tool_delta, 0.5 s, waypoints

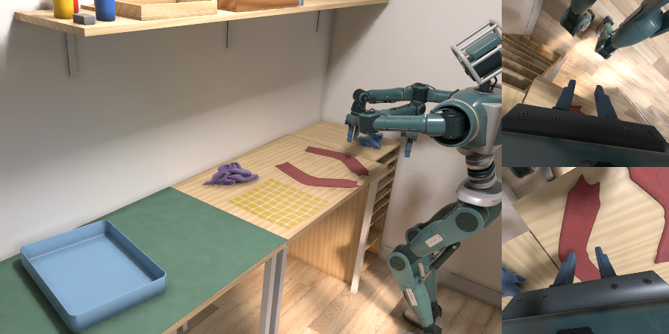R 537 810 2169, -6 100 -5, -74 -7 -67, 36. L 761 811 2028, -2 100 -7, -27 -7 -96, 36. Base. Camera 1723, 3 41 91, 100 -6 0

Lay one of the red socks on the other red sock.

R500500501500500500500 L499500500500500500500 B575581521
